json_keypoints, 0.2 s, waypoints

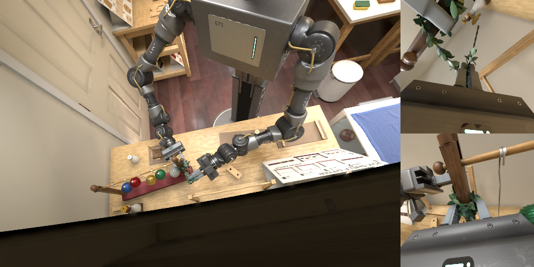R 601 -34 200, 50 86 -9, 87 -50 0, 36. L 631 45 237, 91 -41 -2, 34 78 -53, 7. Base. Camera 655 253 1104, -25 -30 -92, -51 85 -14
{"right": {"points": [541.6, -137.4, 210.9, 576.9, -19.9, 200.3, 625.3, -47.7, 200.5]}, "left": {"points": [522.1, 93.9, 239.7, 636.1, 55.1, 230.1, 626.9, 34.1, 244.4]}, "base": [0.0, 0.0, 0.000]}

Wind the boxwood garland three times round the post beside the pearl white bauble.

{"right": {"points": [541.6, -137.4, 210.9, 578.0, -20.5, 200.3, 624.0, -46.8, 200.4]}, "left": {"points": [530.8, 90.5, 244.1, 644.3, 50.7, 233.4, 636.7, 32.8, 250.7]}}
